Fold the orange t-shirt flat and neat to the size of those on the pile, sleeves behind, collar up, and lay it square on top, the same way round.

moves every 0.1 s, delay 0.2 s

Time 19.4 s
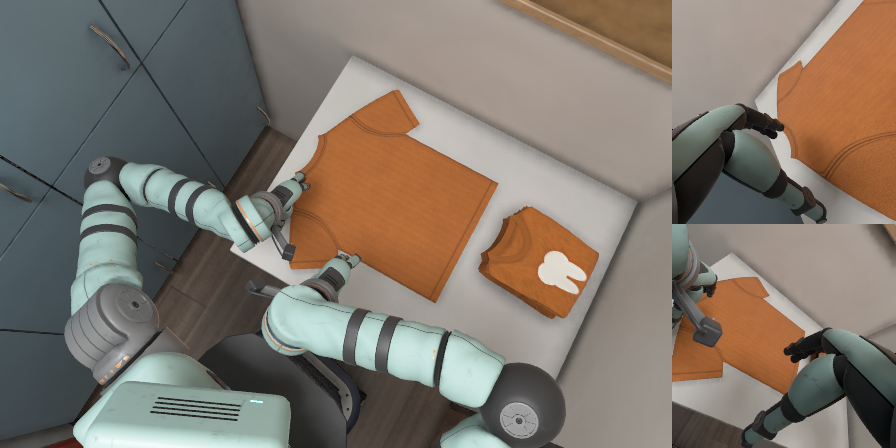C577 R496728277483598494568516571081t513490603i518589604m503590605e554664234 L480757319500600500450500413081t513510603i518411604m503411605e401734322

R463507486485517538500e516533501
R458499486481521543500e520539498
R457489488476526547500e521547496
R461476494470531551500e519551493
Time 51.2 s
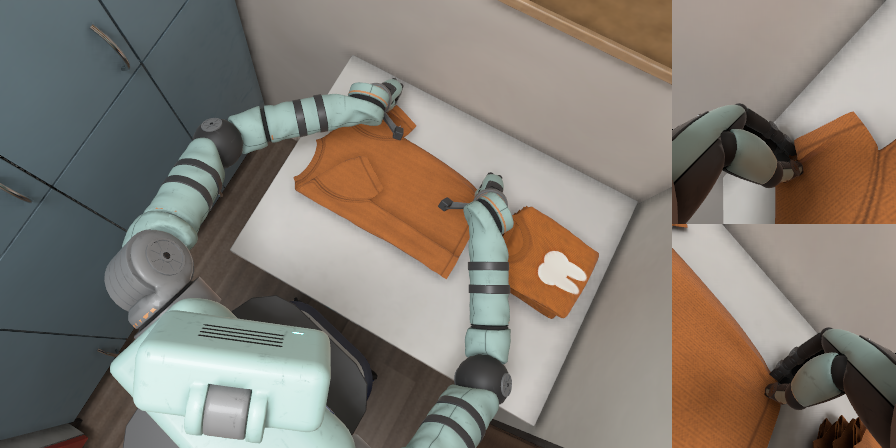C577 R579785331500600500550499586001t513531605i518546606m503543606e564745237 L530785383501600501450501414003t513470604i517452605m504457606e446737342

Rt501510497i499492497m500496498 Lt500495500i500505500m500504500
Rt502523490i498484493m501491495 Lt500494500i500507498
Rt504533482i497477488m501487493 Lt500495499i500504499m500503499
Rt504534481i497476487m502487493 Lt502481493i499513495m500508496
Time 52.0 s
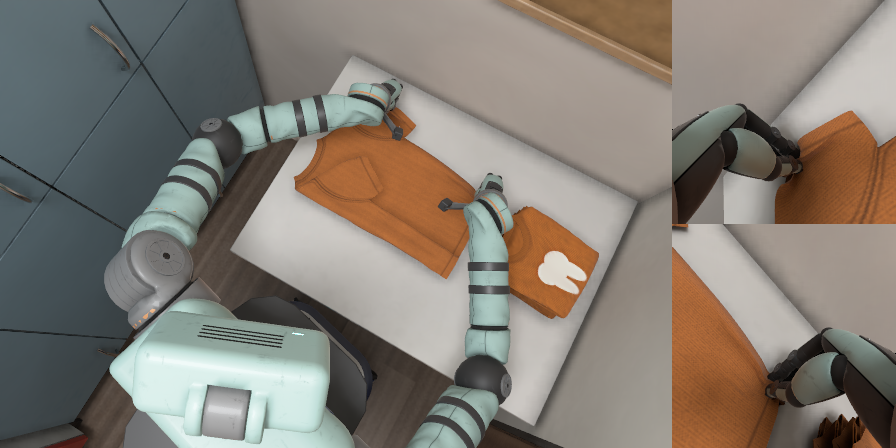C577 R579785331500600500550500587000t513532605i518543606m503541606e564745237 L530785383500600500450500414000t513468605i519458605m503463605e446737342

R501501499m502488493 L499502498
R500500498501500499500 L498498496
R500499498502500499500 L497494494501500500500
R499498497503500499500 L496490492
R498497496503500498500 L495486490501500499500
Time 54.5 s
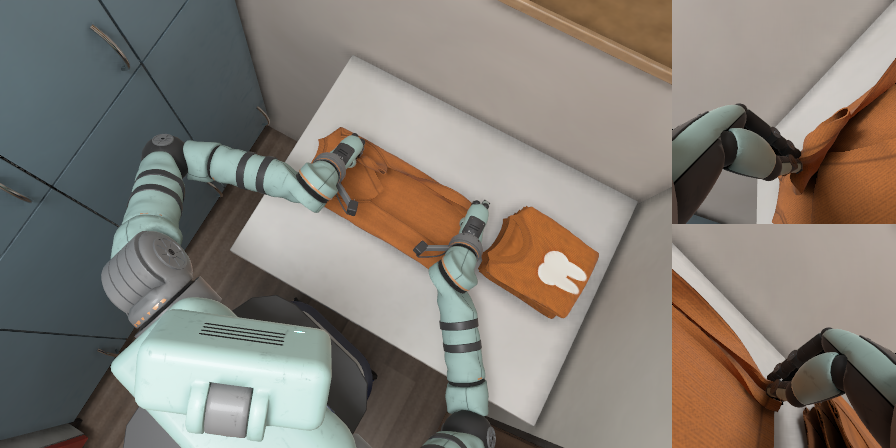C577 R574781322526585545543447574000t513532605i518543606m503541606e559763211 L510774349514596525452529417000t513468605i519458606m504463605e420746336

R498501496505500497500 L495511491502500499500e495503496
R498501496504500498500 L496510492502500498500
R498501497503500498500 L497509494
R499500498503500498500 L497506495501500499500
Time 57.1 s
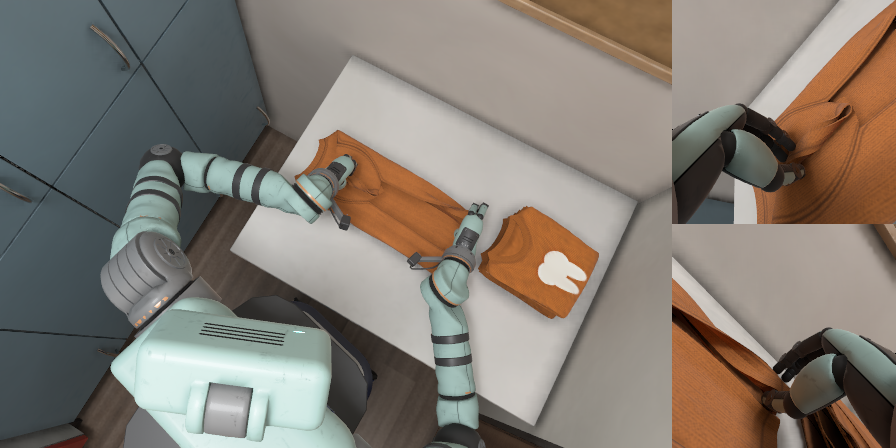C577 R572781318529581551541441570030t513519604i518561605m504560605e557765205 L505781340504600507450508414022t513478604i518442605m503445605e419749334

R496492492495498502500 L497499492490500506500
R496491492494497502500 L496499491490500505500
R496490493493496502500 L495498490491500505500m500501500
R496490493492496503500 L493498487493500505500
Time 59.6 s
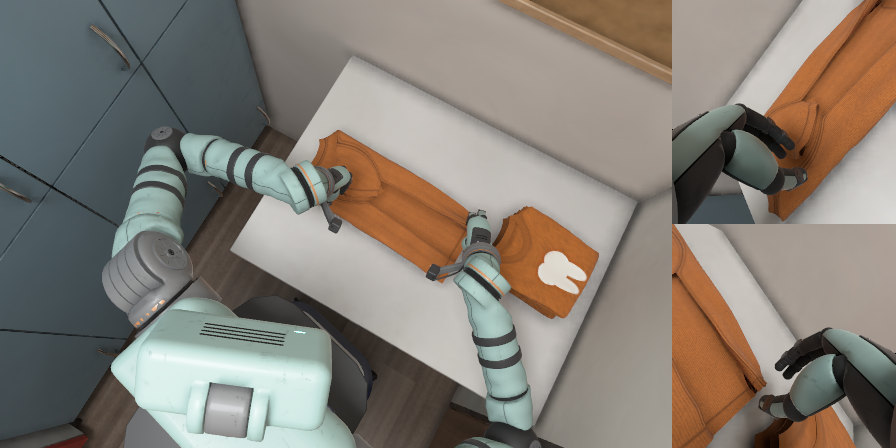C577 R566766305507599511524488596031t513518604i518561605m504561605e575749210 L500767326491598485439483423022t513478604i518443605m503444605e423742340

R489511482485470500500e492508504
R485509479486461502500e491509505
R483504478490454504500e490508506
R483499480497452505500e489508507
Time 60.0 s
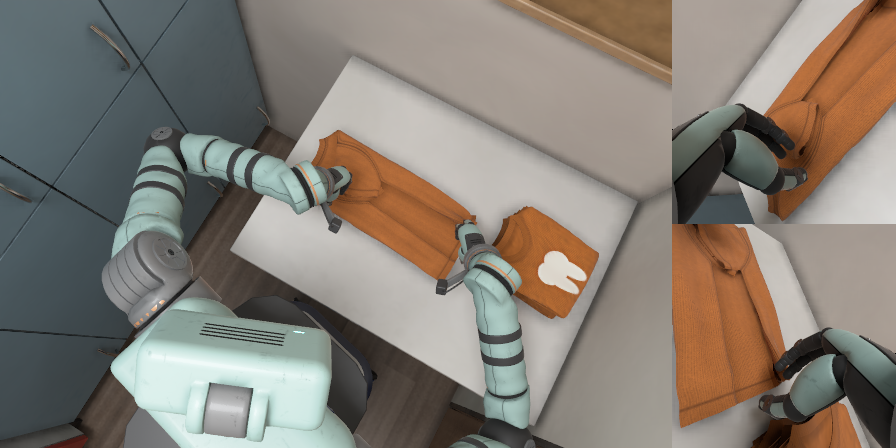C577 R562770298506600493481508598031t513518604i518561605m504561605e572752211 L500767326491598485439483423022t513478604i518443605m503444605e423742340

R485496485503457506500e490507506
R488496489506467506500e493505505
R493496493505479504500e496503503
R497497497502491502500
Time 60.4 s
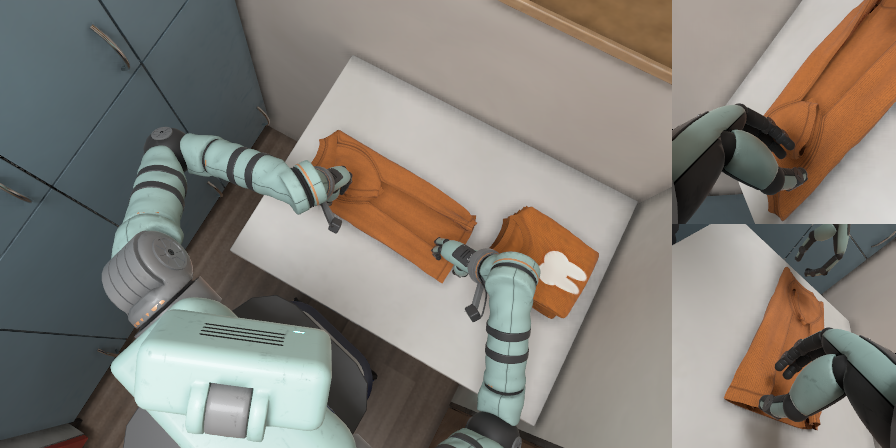C577 R555770291502600498426502568031t513518604i518561605m504561605e568755213 L500767326491598485439483423022t513478604i518443605m503444605e423742340

hold
hold
R500499499 L504498501501503499500t500503500i500497500m500497500
L508497502501505499500t500504500i500496500m500496500
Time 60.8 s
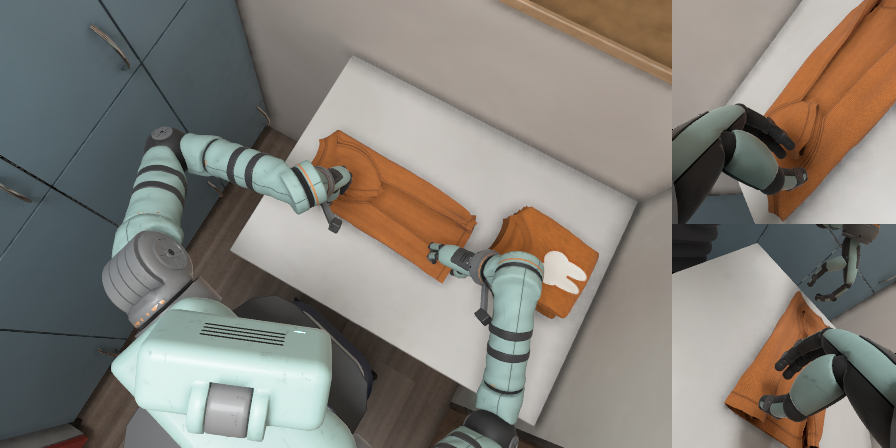C577 R555770291500600500421500561031t513518604i518561605m504561605e568755213 L500767326491598485439483423022t513478604i518443605m503444605e423742340

L510496503502507499500
L512496504502508498500
L514496505502509498500
L515496505502510498500
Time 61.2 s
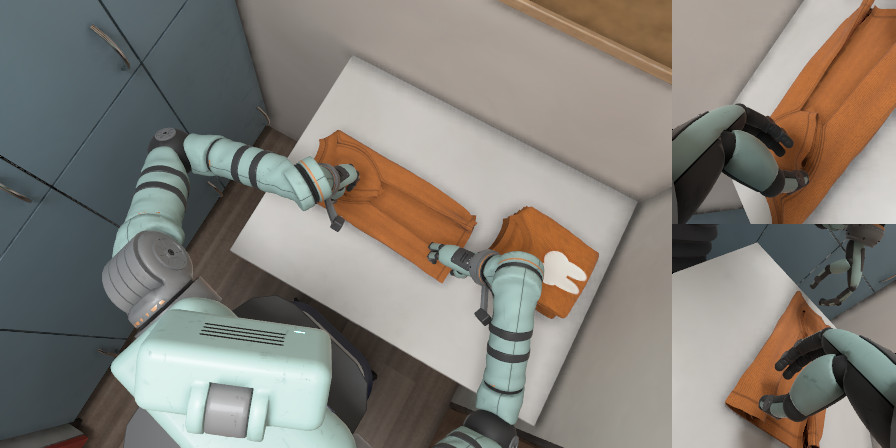C577 R555770291500600500421500562031t513518604i518561605m504561605e568755213 L505766328492599488431486429030t513482604i518439605m503440605e425743339

L516496505502511497500
L518496504502512497500
L519497504503513497500
L520497504503513497500
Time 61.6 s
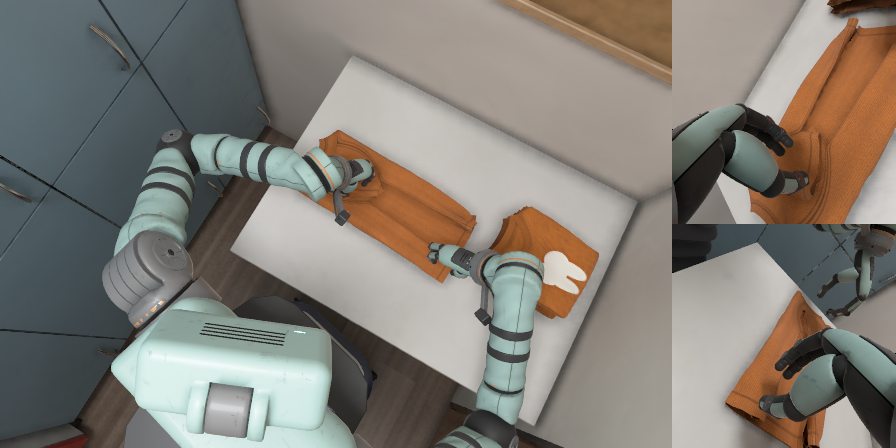C577 R555770291500600500421500562031t513518604i518561605m504561605e568755213 L513765331494599492420490441030t513482604i518439605m503440605e428744339

L521497503503514497500
L522497503503515497500
L523497502503515496500
L523497501503516496500
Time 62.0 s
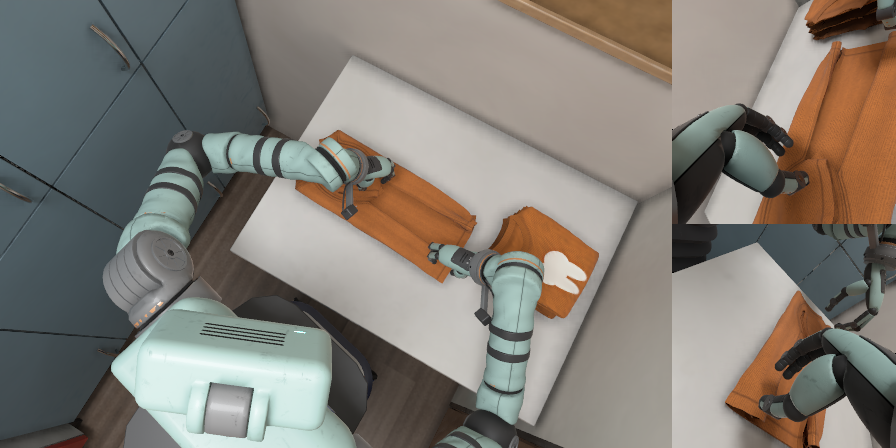C577 R555770291500600500421500562031t513518604i518561605m504561605e568755213 L522765333496600497408496460030t513482604i518439605m503440605e434744339

L524498499502516499500e521500498
L526499498501516502500
R499500499 L527500497501516503500
R499502499 L528500497501515504500
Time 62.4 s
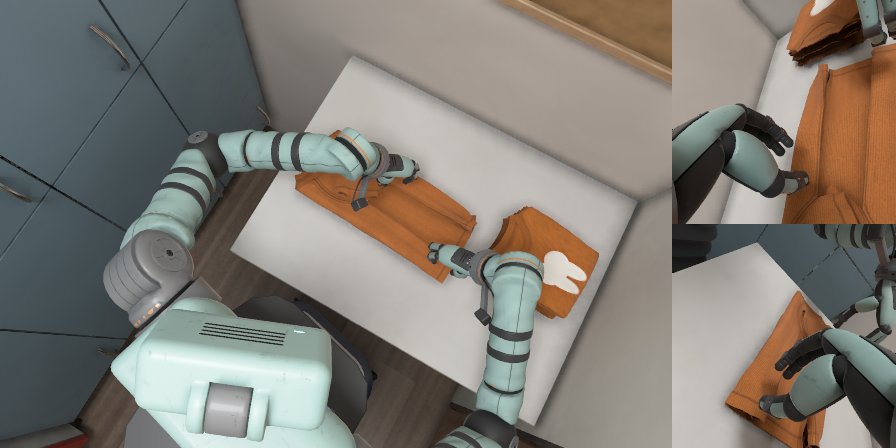C577 R555770291500600500421500562031t513518604i518561605m504561605e568755213 L534765333497600500401498484030t513482604i518439605m503440605e443743338

R499503500500499500500 L528500496501515504500
R498504500 L528500495501515503500
R498506500 L528500495501515503500
R498507500500499500500 L527501494501515504500
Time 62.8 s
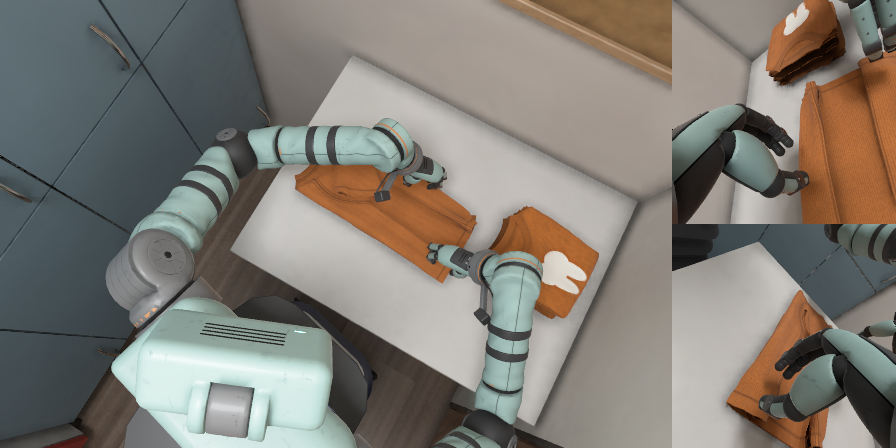C577 R554772291500600500421500561031t513518604i518561605m504561605e567756213 L547766332492600503401492507030t513482604i518439605m503440605e457739337

R498507499 L525502493501515503500
R498507499500499500500 L523502494501514503500
R498508500 L520502493501513503500
R498508500500499500500 L518503493501512503500
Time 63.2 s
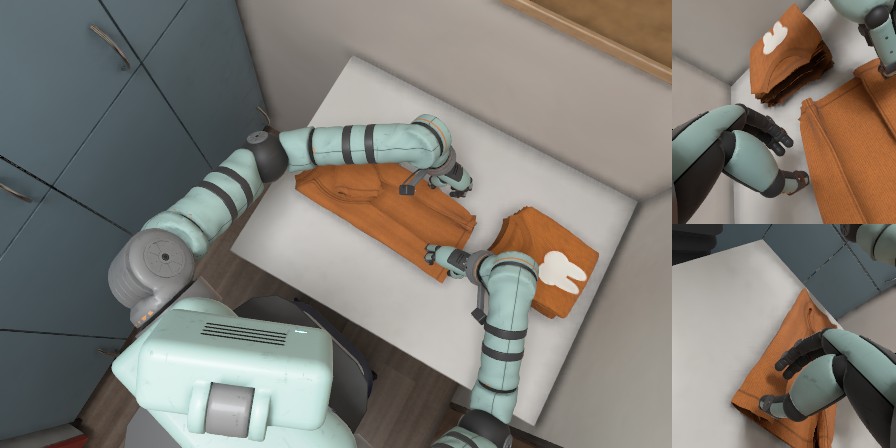C577 R554775291500600500420500560031t513518604i518561605m504561605e565758213 L558767329487599506406485530030t513482604i518439605m503440605e471734333

R498508500 L515504494501510503500
R499508500 L513506494501507502500
R499508499e492505501 L511510494501505502500
R499507499 L510513495501505502500
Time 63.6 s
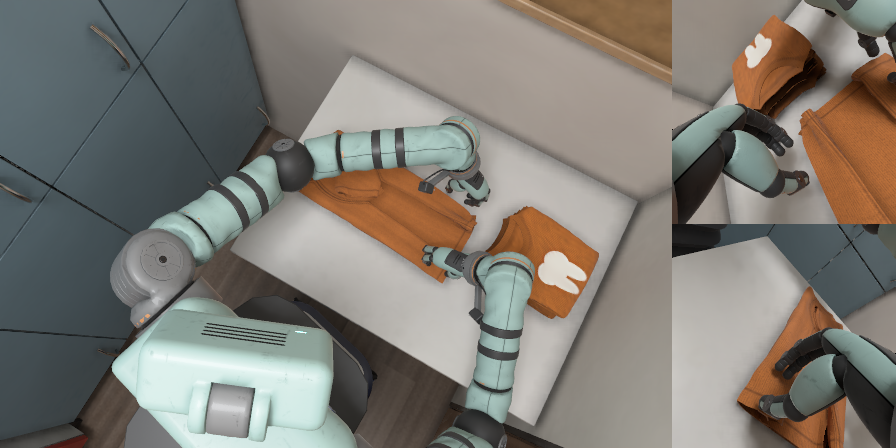C577 R554780292500600500419500559031t513518604i518561605m504561605e563759213 L565770326483598509412481544030t513482604i518439605m503440605e481730327

R499506500 L509513496501504502500
R499505500 L507513496501504502500
R499504499 L506511496500503502500
R499503499 L504509496500502501500
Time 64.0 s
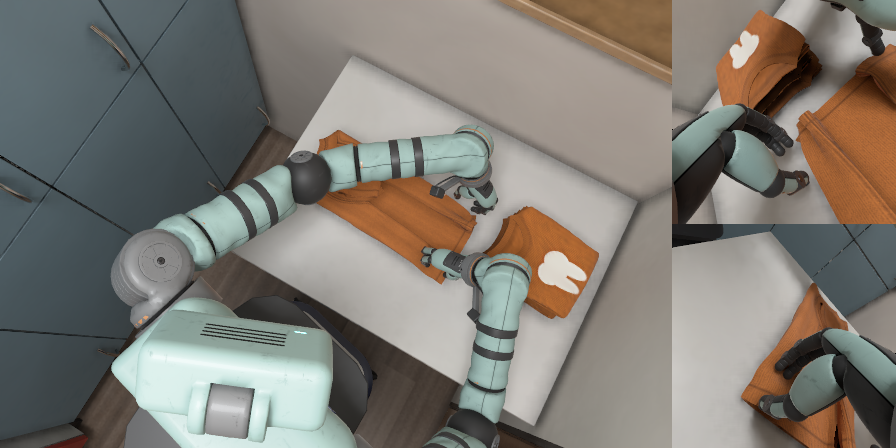C577 R554783292500600500419500559031t513518604i518561605m504561605e561761213 L570777325480597512416477550030t513482604i518439605m503440605e489727321

L502504498
L499500499501501500500
Ri500499501m500500501
L498498499500500500500
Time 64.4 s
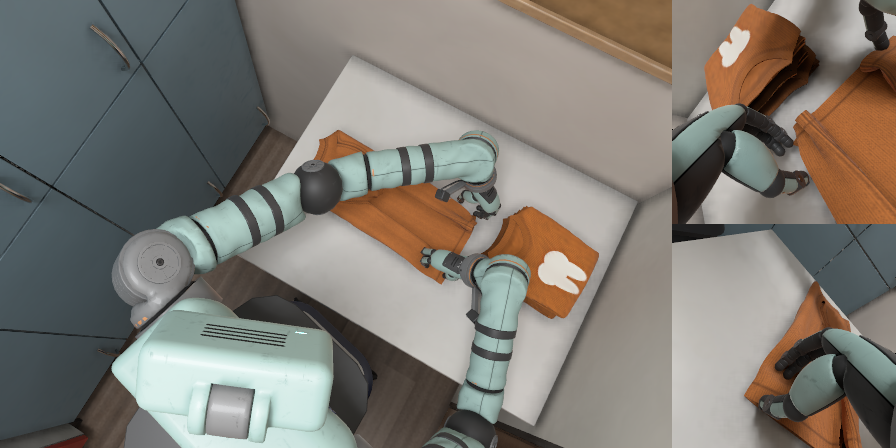C577 R554784291500600500419500559031t513518604i518561605m504561605e560761212 L571780324479597512418476552030t513482604i518439605m503440605e492726317

hold
Rm500500501
R499501500
R499502500
Ri500500499
R500501499
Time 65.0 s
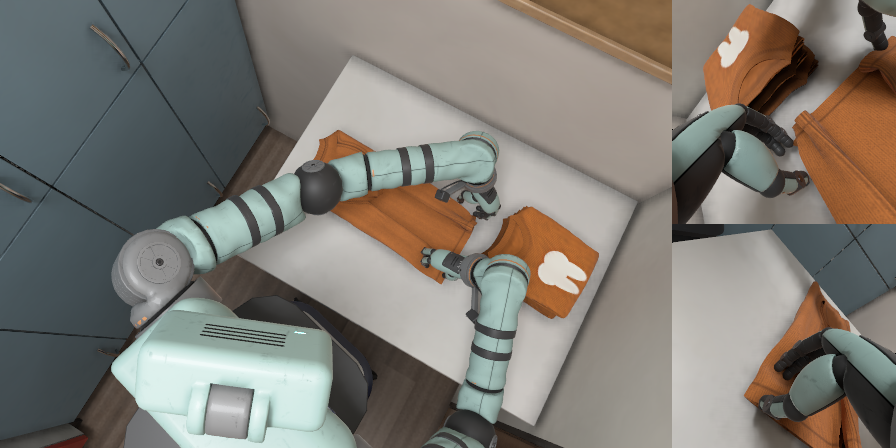C577 R553784292499600500419499559029t513518604i518560606m504560605e560761212 L571780324479597512418476552030t513482604i518439605m503440605e492726317

hold
R500500499
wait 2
Rm500501500 L497499498
L496499495500501500500
L495500494
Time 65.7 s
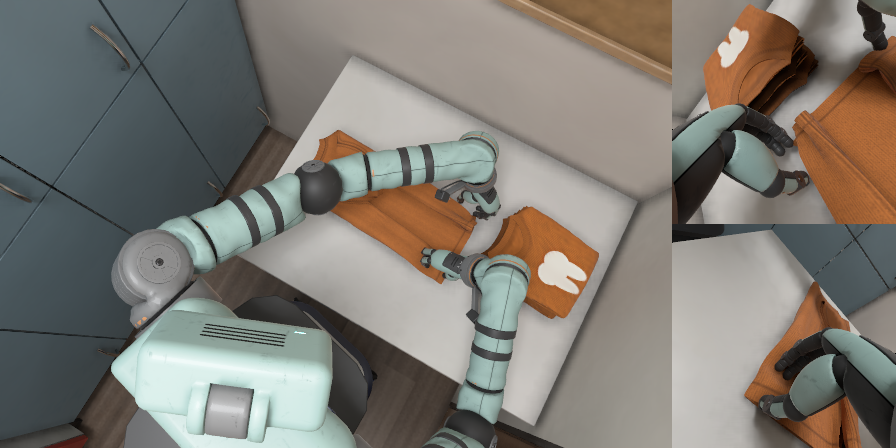C577 R554784291499600500419500559030t513518604i518560605m504560605e560761212 L571780324479597512418476552030t513482604i518439605m503440605e491726318

Ri500500501 L495500493500501500500
L494500491499501500500
L493500490499502500500
Rm499501501 L493500490
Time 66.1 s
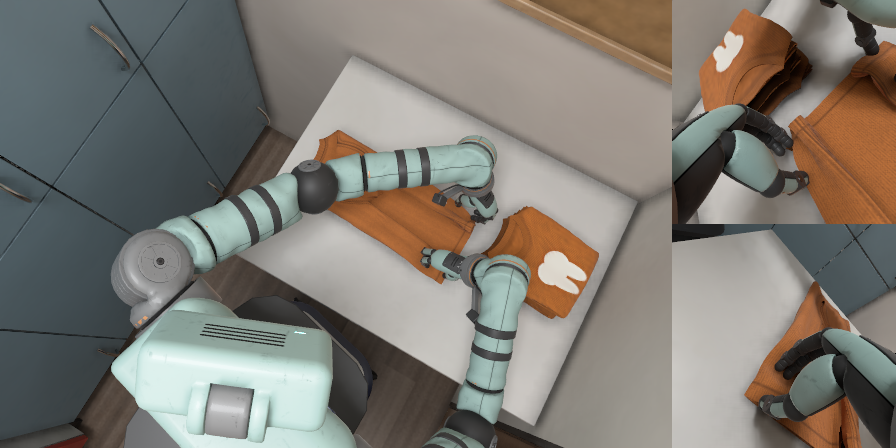C577 R554784291499600500419500559030t513518604i518561605m504561605e560761212 L570780321479597513419476553030t513482604i518439605m503440605e489729319

L492501489499502501500
L492501487499503501500
L492502486499503500500
Rm500501501 L492501487499503500500
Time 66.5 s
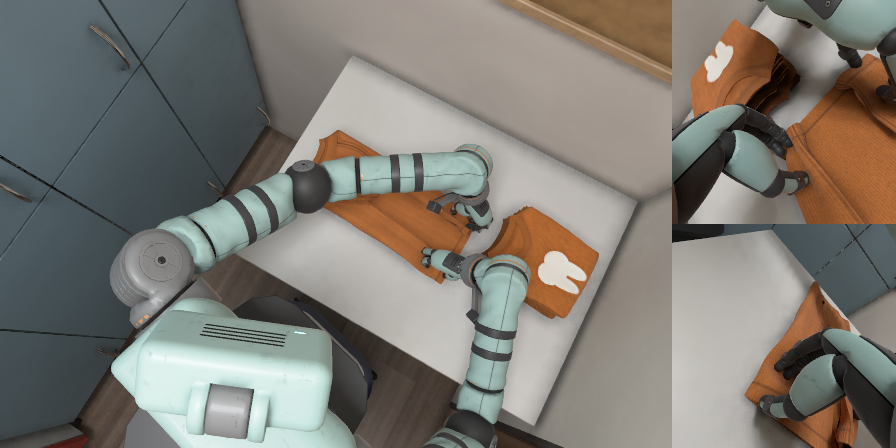C577 R554784291499600500419500559030t513518604i518561606m503561605e560761212 L567781316479597512421476556030t513482604i518439605m503440605e486733320

Ri500500499 L493500490499503500500
L496499494499502499500
L498497498498500498500
Rm500501501 L498493500498499496500
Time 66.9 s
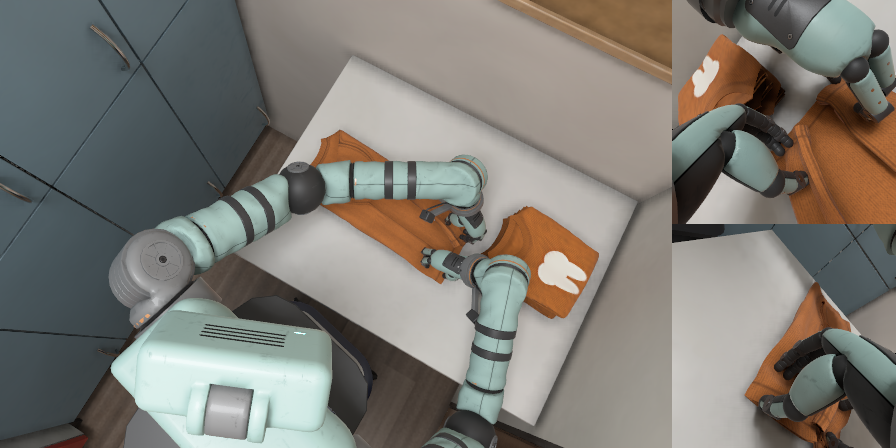C577 R554784291499600500419500559030t513518604i518560605m503561605e560761212 L564782311480597512423477559030t513482604i518439605m503440605e484736320

L498490501498499496500
L498488501498498496500
L498488501498498496500
L499488502498499497500
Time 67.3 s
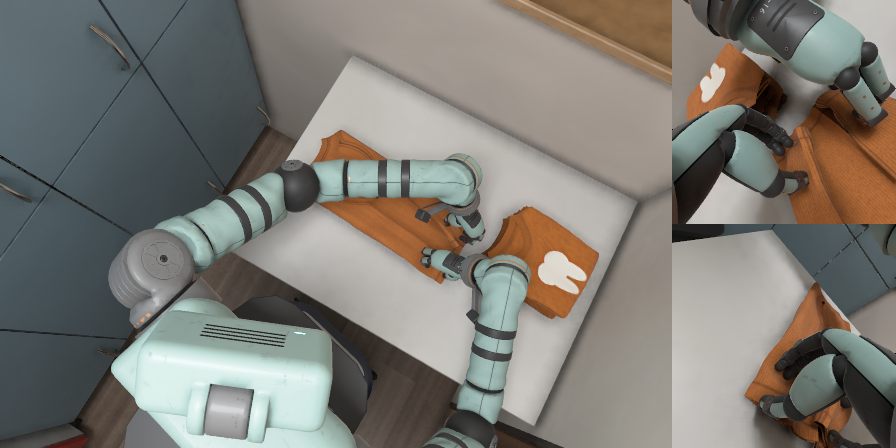C577 R554784291499600500419500559030t513518604i518561605m503561605e560761212 L564779312485598509421482559030t513482604i518439605m503440605e481737322

Ri499500501m501501501 L499488501499499497500
L499489501499499497500
L499491501499499498500
L499494500
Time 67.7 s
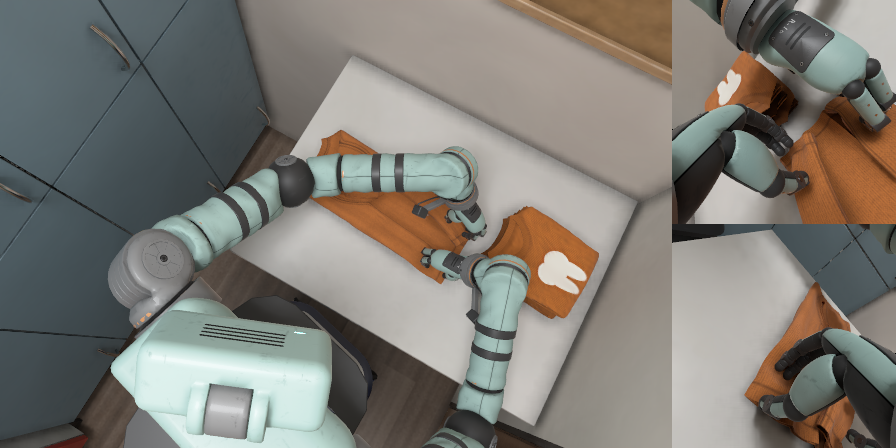C577 R554784291499600500419500559030t513518604i517561605m504561605e560761212 L564774312490599507419488558030t513482604i518439605m503440605e479737324

L499497500
hold
Ri501500499m499501500
hold
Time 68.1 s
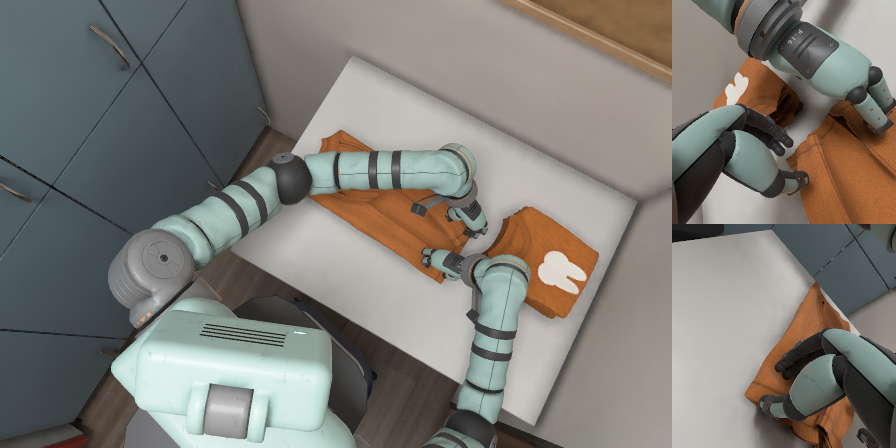C577 R554784291499600500419500559030t513518604i517560605m504561605e560761212 L564773312491599506419489557030t513482604i518439605m503440605e478737325

hold
hold
Rm500501501 L499499500
hold
Ri500500501
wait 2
L501500500499499499500
L503502501499498498500
L504504502499498497500
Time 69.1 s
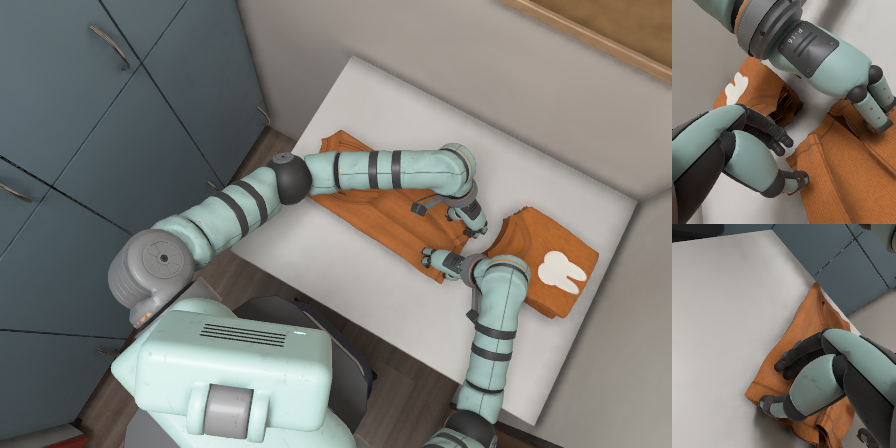C577 R554784291499600500419500559030t513518604i518560606m503561605e560761212 L564773313491600505418490557030t513482604i518439605m503440605e478737325

L504506502498498496500
L504507502498497495500
L503509502498496496500
Ri500500499 L502510501498497497500
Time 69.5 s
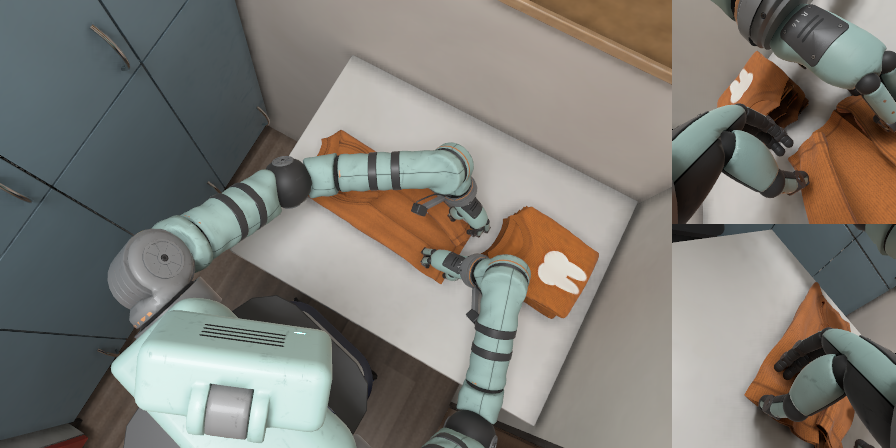C577 R554784291499600500419500559030t513518604i518560606m503561605e560761212 L567776314497600502416496554030t513482604i518439605m503440605e478739324

Rm500501501 L500510500499498498500
L499510500
L500509500500499499500
L499508500
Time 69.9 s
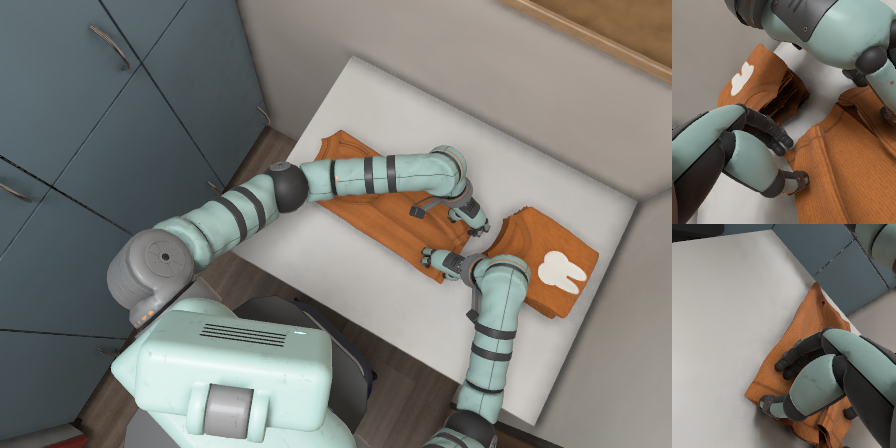C577 R554784291499600500419500559030t513518604i518560605m503561605e560761212 L567781314500600500414500551030t513482604i518439605m503440605e476742322

L499506499
L499503499
Ri500501501 L499501500
Ri500500501
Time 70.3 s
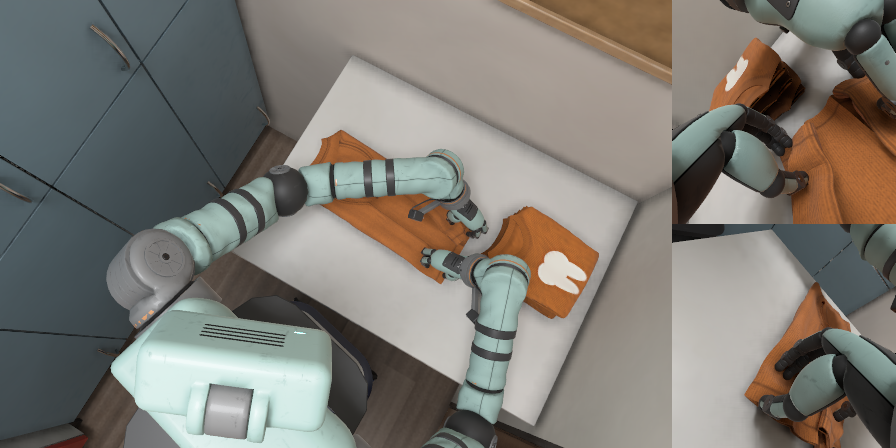C577 R554784291500600500419500559030t513518604i518561605m503561605e560761212 L567784314500600500414500550030t513482604i518439605m503440605e476743321

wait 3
R499501500 L499502500
L499503500
Rm500502501
R500502500 Lt500500501
Ri500501499 L499502500
